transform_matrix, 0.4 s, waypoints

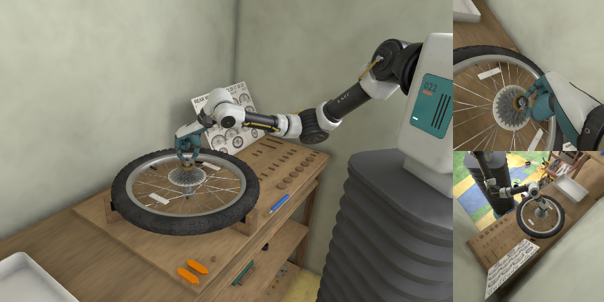R 484 -477 972, 0 1 -100, 90 -43 0, 11, tips 9 27 124, 17 64 125, 7 43 72, -10 41 64, -21 39 58. Base. Camera 626 465 1477, -25 -86 -45, -96 26 4
matrix: 0.427 0.904 0.002 0.484 0.904 -0.427 0.005 -0.477 0.005 -0.001 -1.000 0.972; gripper: 0.011; thumb: 0.009 0.027 0.124; index: 0.017 0.064 0.125; middle: 0.007 0.043 0.072; ring: -0.010 0.041 0.064; little: -0.021 0.039 0.058
base: 0.000 0.000 0.000

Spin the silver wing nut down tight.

matrix: 0.833 0.554 -0.005 0.484 0.554 -0.833 0.003 -0.479 -0.002 -0.005 -1.000 0.971; gripper: 0.012; thumb: 0.016 0.028 0.124; index: 0.015 0.066 0.126
